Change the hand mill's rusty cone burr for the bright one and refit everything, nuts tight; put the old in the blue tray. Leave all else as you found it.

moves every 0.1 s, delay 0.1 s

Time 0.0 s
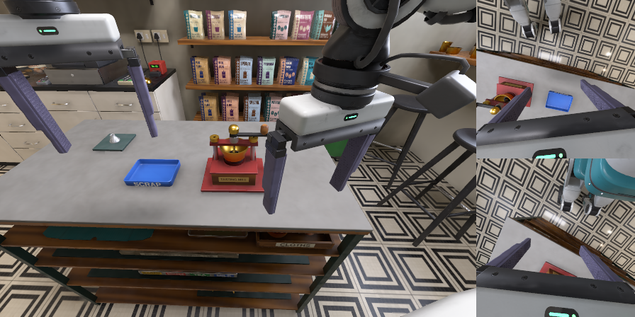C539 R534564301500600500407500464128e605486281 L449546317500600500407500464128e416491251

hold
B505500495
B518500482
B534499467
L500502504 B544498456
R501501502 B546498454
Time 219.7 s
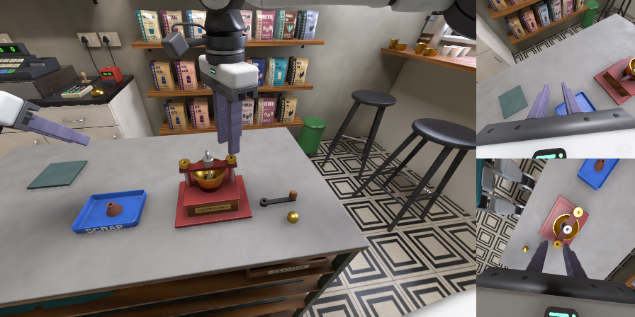C539 R502561334499600501450499587039e569494306 L409561342515579560597500475032e383514228

R550516495499520499500
R537521497499517499500
R521520498500512499500
R509515499500508499500
R502508500
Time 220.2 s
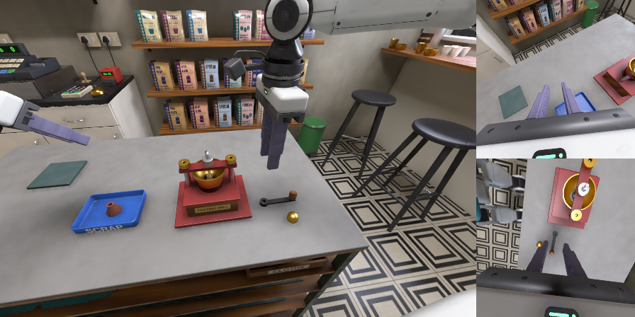C539 R523570332500600500480500598039e591496302 L409561342515579560597500475032e383514228

R500503500500501500500
hold
hold
hold
R499509500
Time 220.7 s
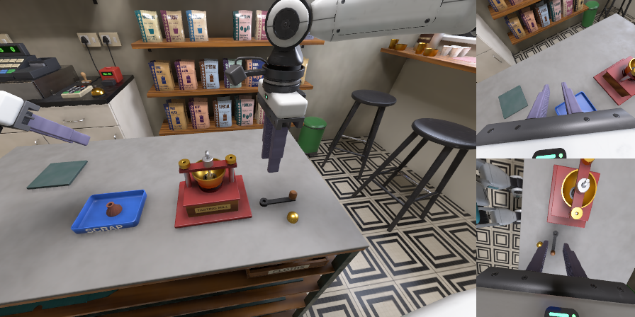C539 R523571332500600500482500598039e592497303 L409561342515579560597500475032e383514228

R499520500
R500534500e498508507
R500545500e497511509
R500551500e496517512
R500551500e499526515
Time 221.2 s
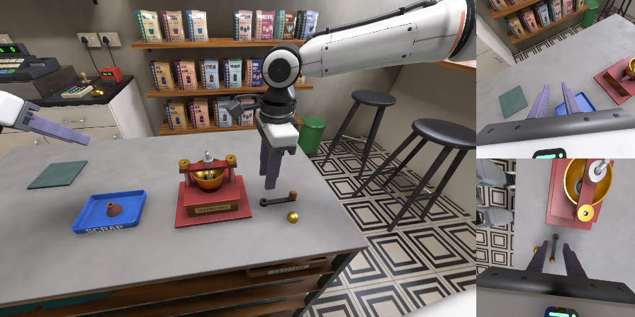C539 R523588332500600500482500598039e591501306 L409561342515579560597500475032e383514228

R500542500e500525513
R500531500e498517509
R500521500e497508505
R500514500500500500461
hold
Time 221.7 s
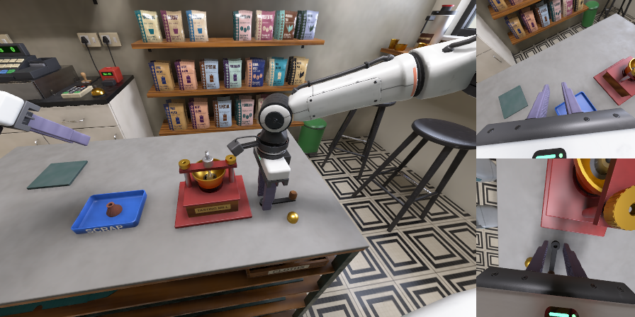C539 R523607332500600500482500598039e589511312 L409562342515579560597500475032e383514228

R501502500
hold
hold
hold
R500489500
R499476500
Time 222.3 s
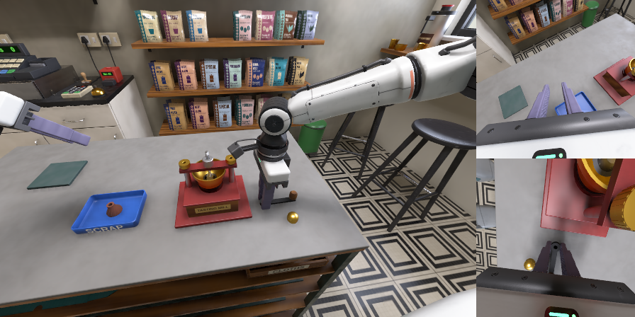C539 R523608332500600500482500598023e589512312 L409562342515579560597500475032e383514228

R496461500
R493449501
R488444501e493478491
R482444502e484476493
R473448502e474478496
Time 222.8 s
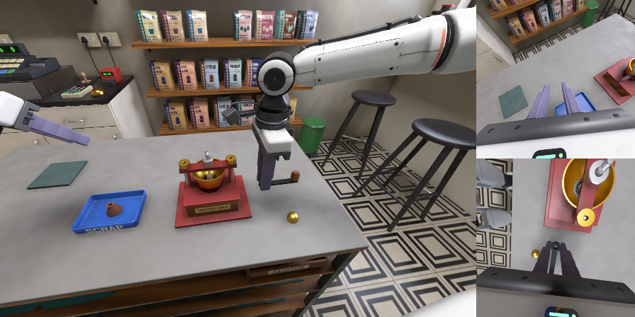C539 R520586332500600500482500598023e589504308 L409562342515579560597500475032e383514228

R464455503e465481499
R455464504e456486501
R450473505e451491502
R454485504e455496501
R463493503
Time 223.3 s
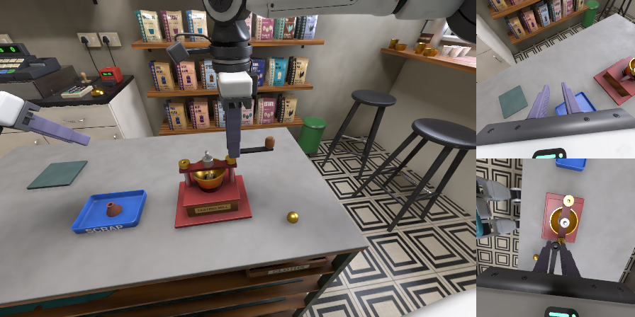C539 R499563334500600499482501598023e569495307 L409562342515579560597500475032e383514228

R475497503
R484499502
R493500501
R498500501
hold
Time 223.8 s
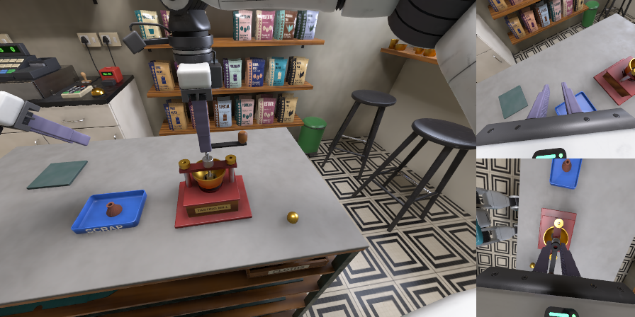C539 R486561335500600500482500598023e556495307 L409562342515579560597500475032e383514228

hold
hold
R501505500
R501510500
R500513500
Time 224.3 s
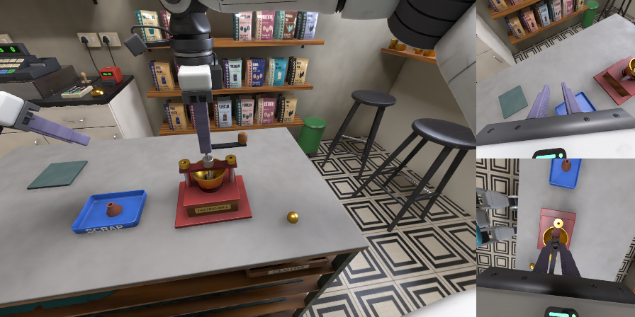C539 R486562335500600500482500598023e556496308 L409562342515579560597500475032e383514228

R500514500
R501513500
R501511500
R500506500
hold
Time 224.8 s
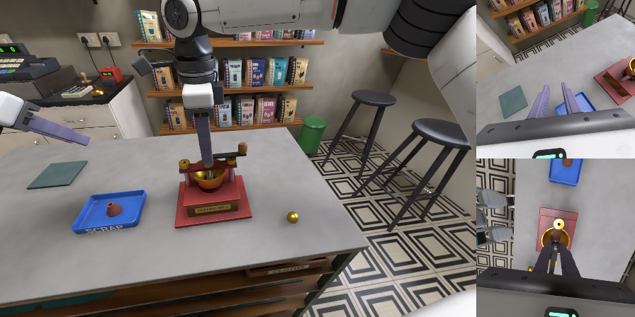C539 R486569335500600500482500598023e557498309 L409562342515579560597500475032e383514228

hold
R500501500500500500515
hold
hold
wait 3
R500498500
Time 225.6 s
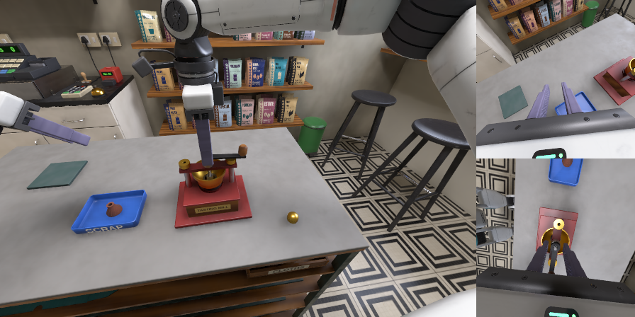C539 R486569335500600500482500598038e557498309 L409562342515579560597500475032e383514228

R500490500
R501481500500496500500
R508480498500480500500e507493496
R517484495500463500503e518496499
R533492491500455500500e536502502
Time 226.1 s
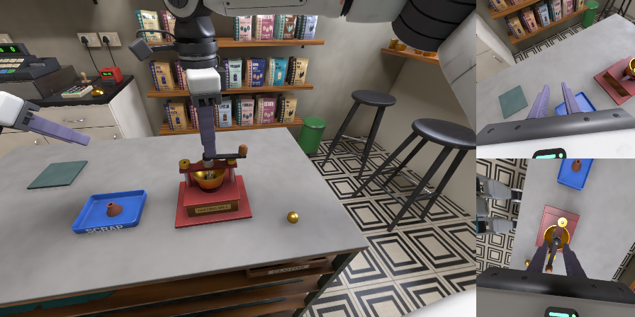C539 R488563335500600500469500595038e558496308 L409562342515579560597500475032e383514228

R547499487500452500500e550506501
R553505485500450500500e556512499
R555510484499449500500e557518497
R554517484499449499500e555523495
R552524485500448499500e551527492
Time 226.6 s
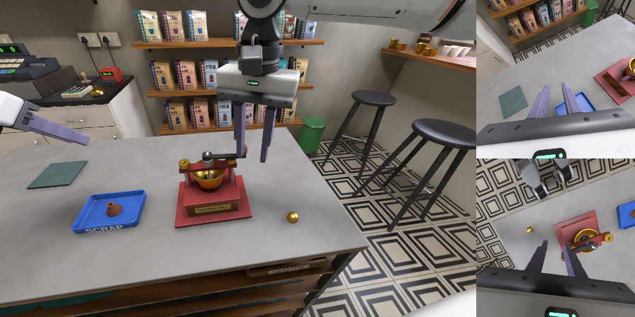C539 R515564327499600500403499523041e585501308 L409561342515579560597500475032e383514228

R548532486499448499500e546531491
R542539487499448499500e540531489
R532546490500448499500
R523550493500449499500
R514545496500450499500
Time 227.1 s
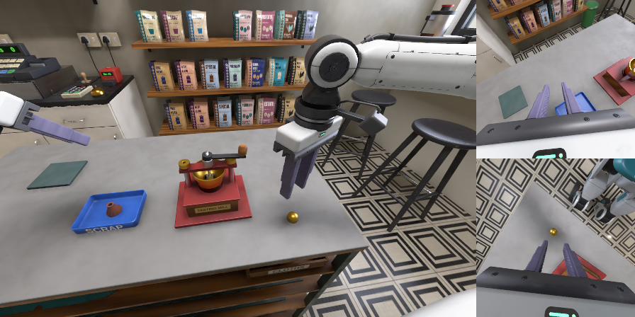C539 R536582321499600501421500438041e610518303 L409561342515579560597500475032e383514228

R507535498500451499500
R502524499500452500500e501508501
R500515500500457500500e500503501
R500507500500474500500
R500502500500491500500
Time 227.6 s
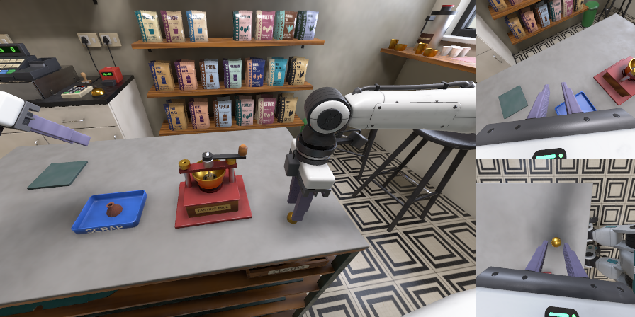C539 R540600320500600500505500400041e613527302 L409562342515579560597500475032e383514228

hold
hold
R500500500
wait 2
R501509499
R501518498
R501519499
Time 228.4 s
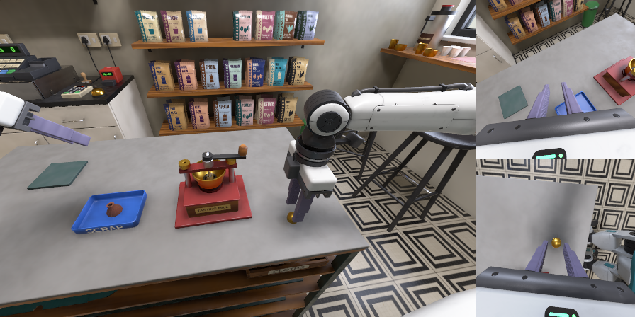C539 R540602320500600500508500400041e613528303 L409562342515579560597500475032e383514228

R500515500500500500460
R500508500
hold
hold
hold
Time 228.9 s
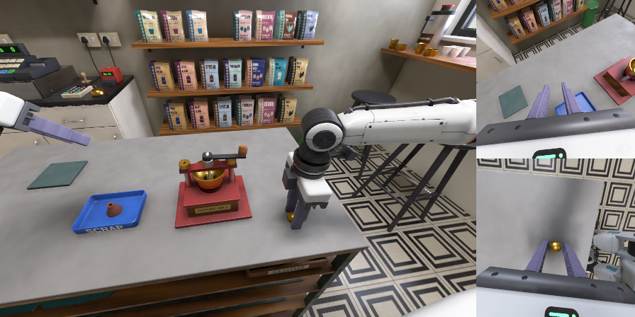C539 R541608320500600500508500400031e613530303 L409562342515579560597500475032e383514228

hold
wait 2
R500488500500488500500
R499474501500475500500
R495459502500468500500
R490448503500463500500e491478502
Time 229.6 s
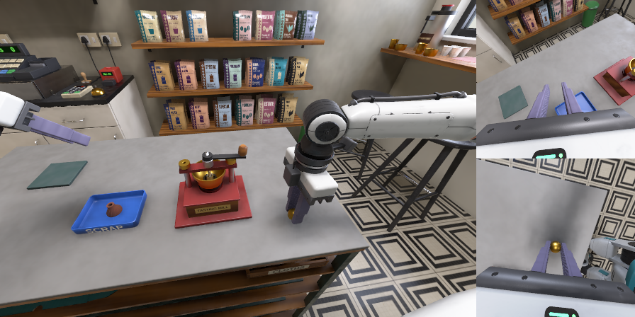C539 R540605320500600500521500402027e613528303 L409562342515579560597500475032e383514228

R483443505500458499500
R475444507500455499500
R466451510500453500500
R458458513500452500500e457478517
R451467515500451500500e449482518
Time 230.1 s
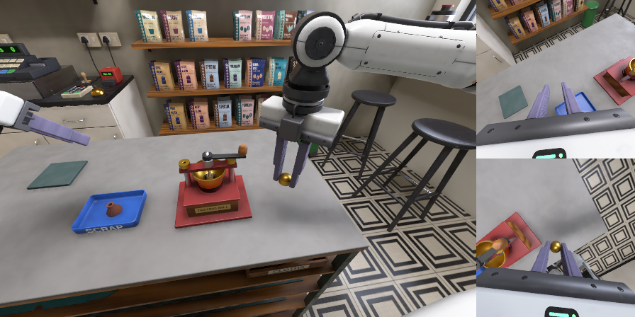C539 R531576323500600500583500445027e602516308 L409561342515579560597500475032e383514228

R445474516500451501500e445487516
R442483517500452501500e442494514
R443489517501454501500e441498510
R450494515501457501500e449500505
R460498513501460501500e459503502
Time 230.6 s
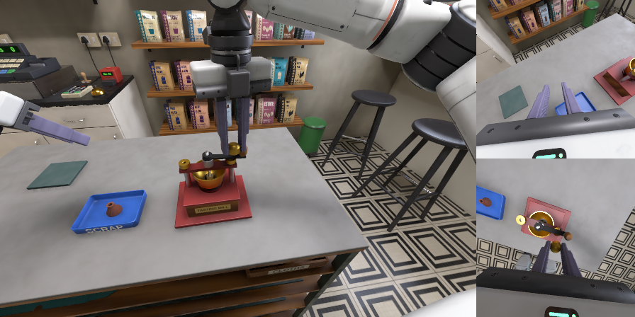C539 R499560331501600499591500541027e570510315 L409561342515579560597500475032e383514228

R474503509501465501500e474505501
R487507506501472501500e488506502
R495504503501484501500
hold
hold
